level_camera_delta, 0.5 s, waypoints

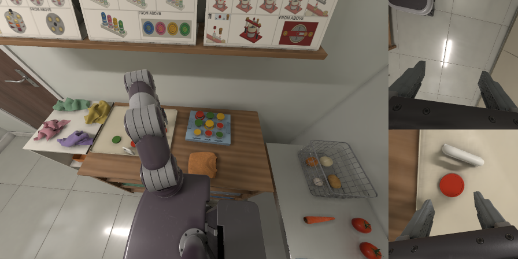R -225 760 534, 0 100 1, -95 0 -31, 71. L -411 653 -474, 0 100 0, -7 0 -100, 94. Base. Head -86 57. Camera 844, 0 84 54, 100 0 0

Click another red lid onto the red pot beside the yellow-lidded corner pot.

R502566496 L500500500 E501500
